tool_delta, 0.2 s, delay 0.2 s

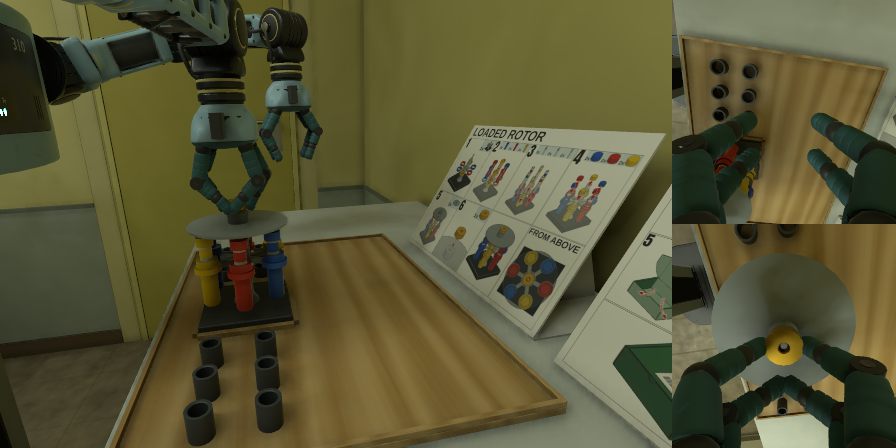R -146 118 516, 0 100 0, 100 0 7, 22, tips 18 -19 130, 19 19 131, -19 5 126, -19 -5 126. L -91 73 763, 0 100 0, 94 0 34, 44, tips 18 30 131, 19 -30 131, -19 -30 131, -19 30 131. Base. Camera 301, -1 28 96, 100 3 0

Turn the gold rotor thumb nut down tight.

R509484500500499615485t500532483i500456470m500473481r500527480 L500500500t500500500i500500500m500500499r500500500
